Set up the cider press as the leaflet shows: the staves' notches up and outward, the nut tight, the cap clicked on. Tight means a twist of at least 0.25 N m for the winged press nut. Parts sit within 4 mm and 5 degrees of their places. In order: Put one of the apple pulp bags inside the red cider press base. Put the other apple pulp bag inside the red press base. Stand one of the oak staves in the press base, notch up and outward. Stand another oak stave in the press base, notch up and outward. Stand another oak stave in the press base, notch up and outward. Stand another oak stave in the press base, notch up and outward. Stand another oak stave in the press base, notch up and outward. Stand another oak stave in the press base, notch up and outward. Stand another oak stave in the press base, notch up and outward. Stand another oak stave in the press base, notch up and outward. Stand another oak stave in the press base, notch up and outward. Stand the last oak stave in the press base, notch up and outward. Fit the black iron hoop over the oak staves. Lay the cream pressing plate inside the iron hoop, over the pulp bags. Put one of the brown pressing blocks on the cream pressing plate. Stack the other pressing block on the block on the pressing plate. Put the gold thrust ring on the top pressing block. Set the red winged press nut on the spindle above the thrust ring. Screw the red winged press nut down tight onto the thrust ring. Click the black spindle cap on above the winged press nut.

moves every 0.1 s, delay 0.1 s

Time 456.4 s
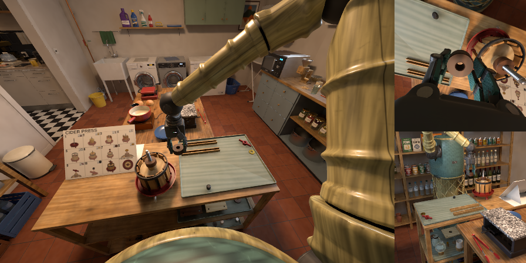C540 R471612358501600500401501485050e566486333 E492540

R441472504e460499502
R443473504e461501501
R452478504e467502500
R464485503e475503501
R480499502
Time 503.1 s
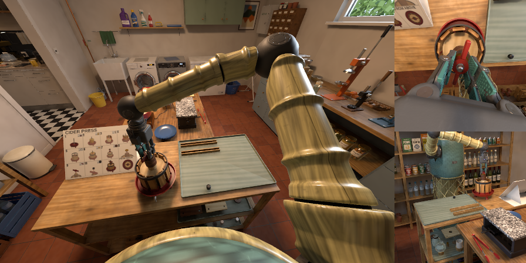C540 R442616351500600500592500460029e555517356 E492540

R500500500500551500500
R500500500500542500500e492481489
R500500500500532500500
R500500500500525500500
R500500500500522499500
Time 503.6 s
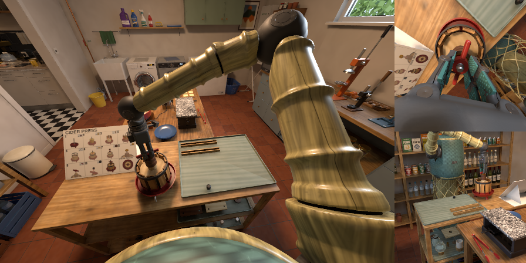C540 R442616351499600500541500409029e551507350 E492540

R500500499500521499500e495491494
R500500499500520500500
R500500499500521500500
R500500499500521500500
R500500499500517500500
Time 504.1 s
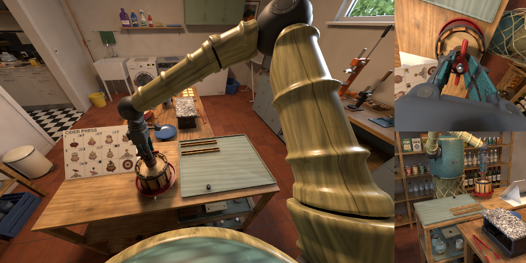C540 R442616351500600500504500400030e548501346 E492540

R500500500500513500500e498496497
R500500500499508500500
hold
hold
R500499500500502500516
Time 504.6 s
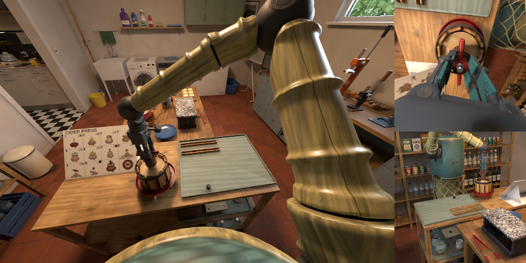C540 R442616351500600500494500400030e548500346 E492540

hold
hold
R500500499
hold
hold
hold
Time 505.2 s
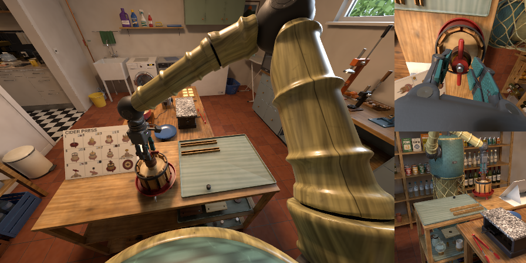C540 R442616351500600500492500400046e548500345 E492540

R500493500
R500484500
R501472500
R503466499500501500500e512487491
R511478498500506500500e516489492
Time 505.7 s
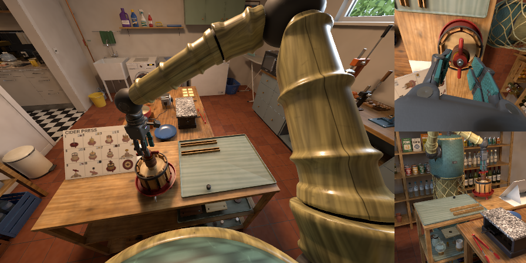C540 R443605350500600500492500400046e551496342 E492540

R521497498500511500500e518491493
R533516498499516500500e520493494
R541527497499520500503e522494494
R545533496500521500500e521494493
R547534496500522500495e520494493
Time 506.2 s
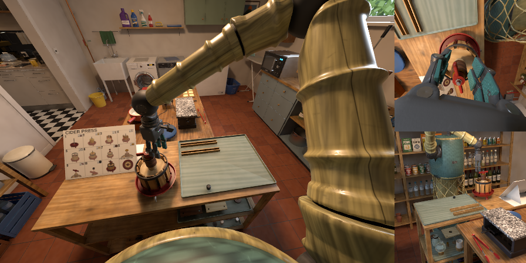C540 R461614349499600500462500408049e562492338 E492540

R547535495500523499500e517495493
R546534496500523499500e514495493
R547535496500523499500e511495494
R547534496500522500500
R548534495500522500500
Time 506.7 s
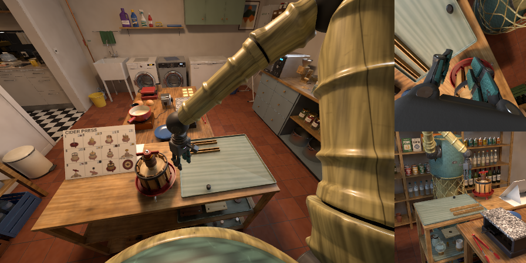C540 R488634347499600500426500433044e570489335 E492540

R547534495500523499500e501496496
R546534496500523499500e497498499
R544535496500521500500e490499501
R536536497500517500500e479502506
R524536497500512499500e469508511
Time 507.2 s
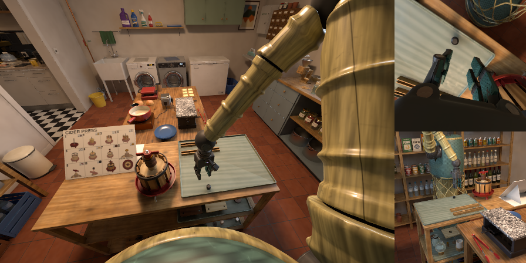C540 R512653344499600500405499468044e567489336 E492540

R511531499e466511512
R502524499e469510510
R500514499
R500506500
R500502500
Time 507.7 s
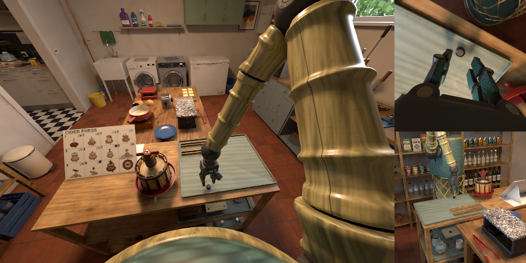C540 R515665344500600500404500472044e555493340 E492540

R500501500
R499501500
R499501500
hold
hold
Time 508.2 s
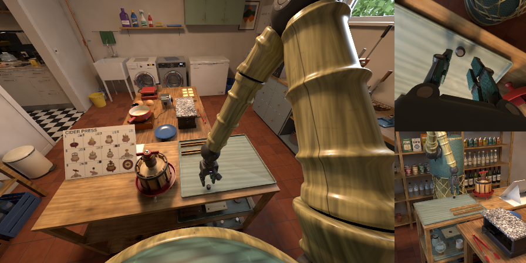C540 R515665344500600500404500472044e554494341 E492540

R501507499500501500500
R502514499
R502518500e483513509
R502520500
R502518500
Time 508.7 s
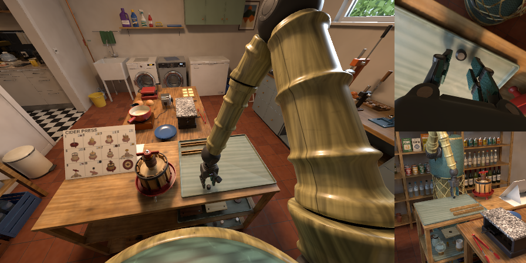C540 R516673344500600500404500473044e547499344 E492540

R500513500
R499507500
hold
hold
R500499500500500500460
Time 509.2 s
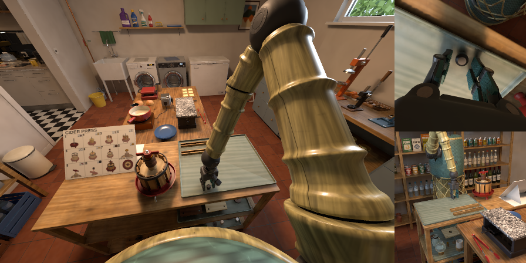C540 R516677344500600500404500473044e546503347 E492540

R500500500500500500460
R500500500500500500460
R500500500500500500475
hold
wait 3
R500493500
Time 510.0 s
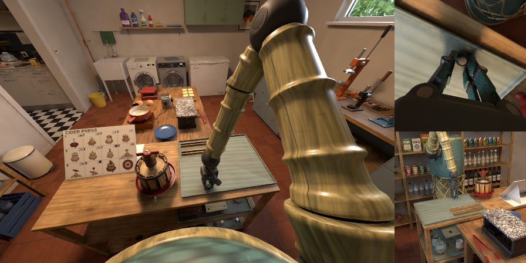C540 R516677344500600500404500473024e546503347 E492540

R500484500
R500471499e506473480
R499459499e534470477
R500447500e562470474
R500438500e575472469
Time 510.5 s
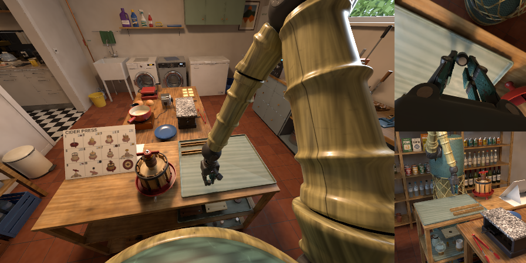C540 R516658344500600501404500473024e559488336 E492540

R494436501e568477468
R484438503e551483470
R467447507e523489482
R453458510e497495495
R444467513e479498503
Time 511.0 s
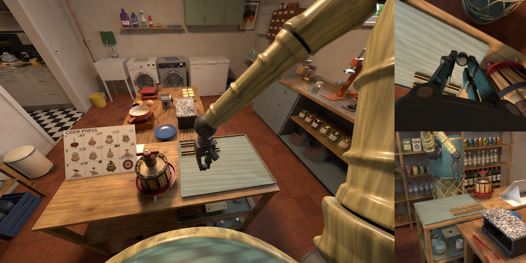C540 R503627347500600500404500473024e577479323 E492540

R439472513e471501507
R438474513e467502509
R439474513e465503509
R439474513e465504508
R439475513e464505507
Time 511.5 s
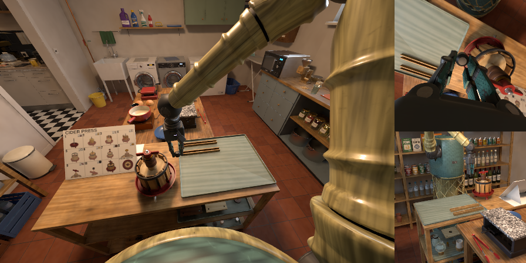C540 R470612354501600500404500473024e559479327 E492540

R440475513e463505506
R443476512e463505504
R452480510e468506503
R463486507e475506503
R479499504e484505504
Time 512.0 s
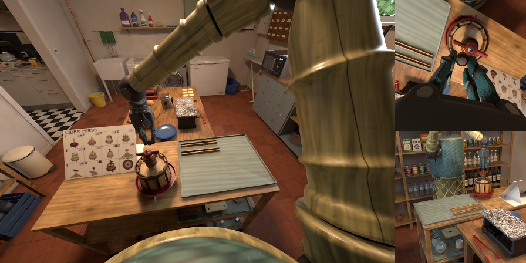C540 R442601360501600500404500473024e541482329 E492540

R492510502e490506504
R498511501e495504503
R500506501e498502502
R500502500e499500501
R500501499e499501500
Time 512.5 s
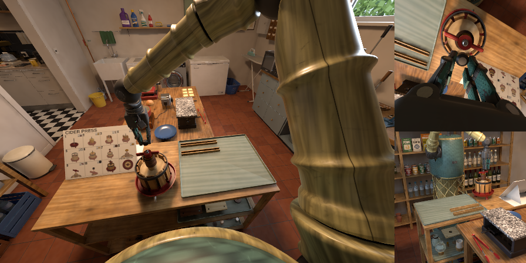C540 R439604360500600500404500473024e538484331 E492540

R500501500e499501500
R500501500e500501500
hold
hold
hold
R502501494
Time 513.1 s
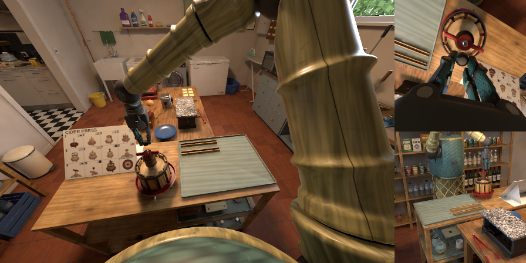C540 R439605360500600500404500473024e538484330 E492540

R504502489
R504504485
R504506485
R503508491
R501508497
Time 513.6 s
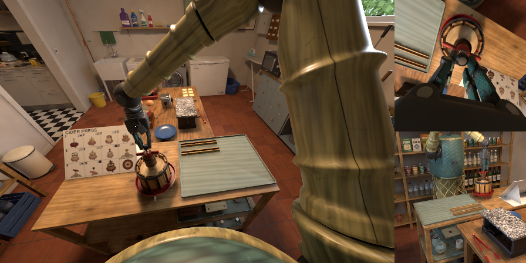C540 R441607354500600500404500473024e538482328 E492540

R500507500e499504504
R500506500e499503504
R500506500e498502503
R500506500e497502502
R500507500e497502502
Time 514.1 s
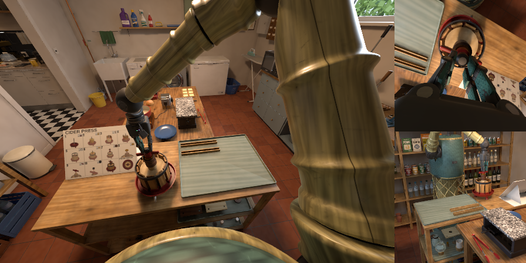C540 R441610354500600500404500473024e537484330 E492540

R500508500e497502501
Re497502501
hold
R500507500
hold
R500506500
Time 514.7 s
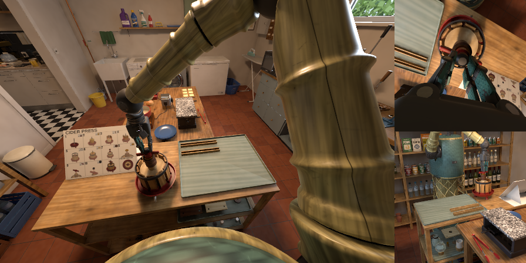C540 R441611354500600499404500473024e536484330 E492540

R500503500
R500500500
R500499500
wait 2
R500499500501500500522
hold
R500499500500500500500
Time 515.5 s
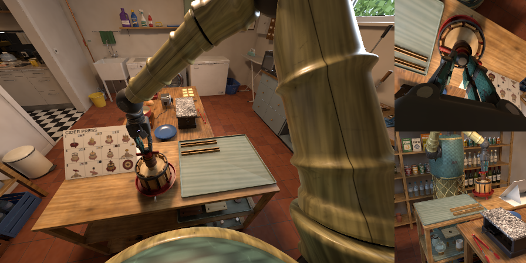C540 R441611354500600500404500473034e536483329 E492540

hold
R500497500
R500491499
R501482499
R502473500e513493494
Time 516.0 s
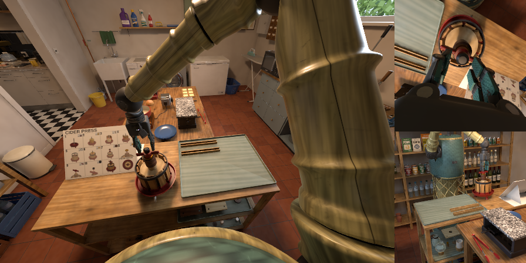C540 R442608354500600500404500473046e538482328 E492540

R509470504e521492494
R522472509e528492494
R534477514e536494496
R542482518e542496497
R544486519500500499540e542498497
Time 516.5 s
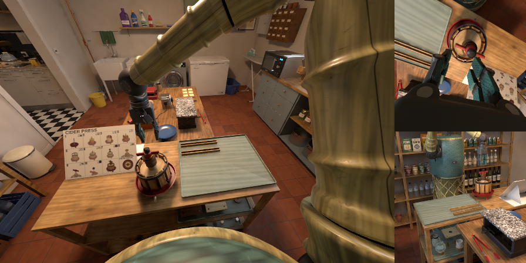C540 R453593359499600500404499473046e556478325 E492540

R542488517500500499540e538500497
R533491513500500499540
R521494508500500499525
R510497505
R503499502
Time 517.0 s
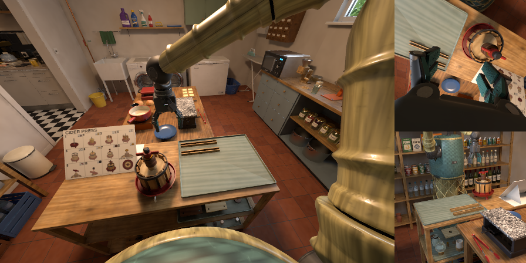C540 R470588366500600500404500473090e570477323 E492540

hold
hold
hold
hold
hold
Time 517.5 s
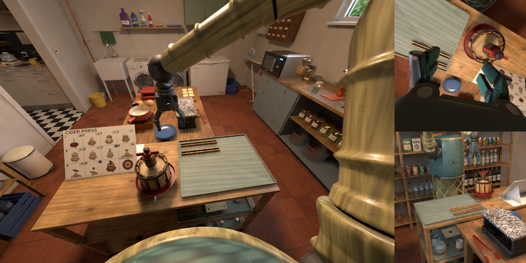C540 R471588366500600500404500473090e570477323 E492540

hold
hold
hold
hold
hold
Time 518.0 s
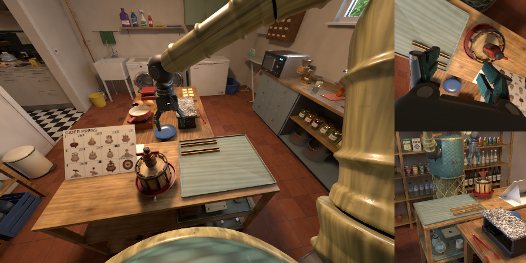C540 R471588366500600500404500473090e570477323 E492540

done
